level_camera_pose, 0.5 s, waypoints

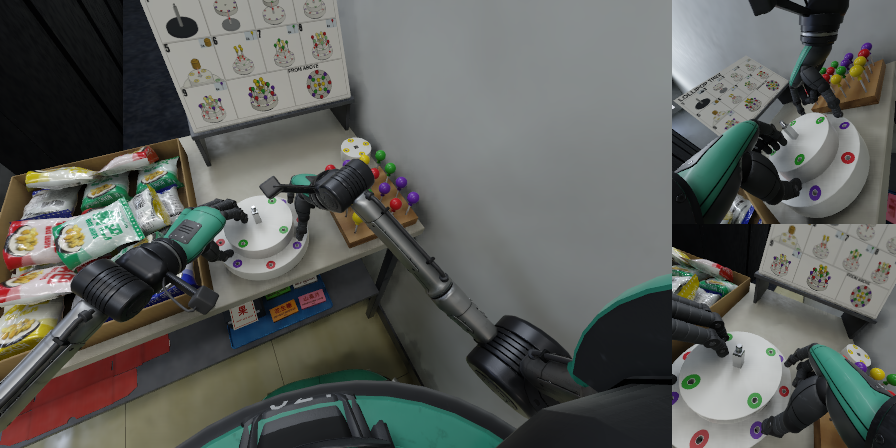R -78 471 350, -29 95 -8, -28 0 96, 58, tips 15 -4 124, 16 95 125, 6 44 75, -10 40 66, -22 39 60. L -193 459 287, 13 91 39, -30 41 -86, 55, tips 18 -16 124, 21 -86 125, 4 -86 125, -12 -87 121, -27 -89 109. Base. Camera 524, 1 82 57, 100 -2 0
R480618338471595492472500596058t500500500i500500500m500500500r500500500l500500500 L452615322513591539470541414055t500500500i500500500m500500500r500500500l500500500 B500500500

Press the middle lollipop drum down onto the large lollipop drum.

R486619340472595491468500595059i499502500m500500499 L452615323513591539470541414063t498508500i500499500m499500500
